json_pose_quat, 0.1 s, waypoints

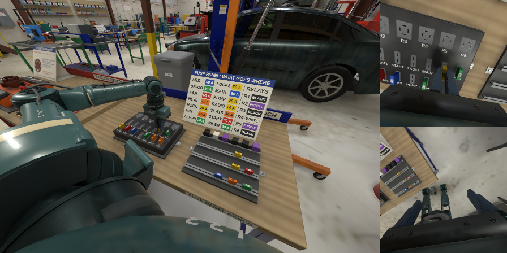R 393 -200 440, 0 0 -100, 0 -100 0, 110. L 340 486 82, 0 1 -100, 31 -95 -1, 8. Base. Head 43 40. Camera 91 58 486, 56 52 -64, 68 -73 0
{"right": {"position": [0.393, -0.200, 0.440], "rotation": [0.000, -1.000, 0.001, 0.000], "gripper": 0.110}, "left": {"position": [0.340, 0.486, 0.082], "rotation": [0.005, -0.987, -0.159, 0.001], "gripper": 0.008}, "base": [0.000, 0.000, 0.000], "head": [0.751, 0.698]}

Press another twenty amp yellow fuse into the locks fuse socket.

{"right": {"position": [0.393, -0.200, 0.439]}, "left": {"position": [0.340, 0.486, 0.079], "rotation": [0.006, -0.988, -0.157, 0.000], "gripper": 0.000}, "base": [-0.001, 0.000, 0.000], "head": [0.749, 0.697]}
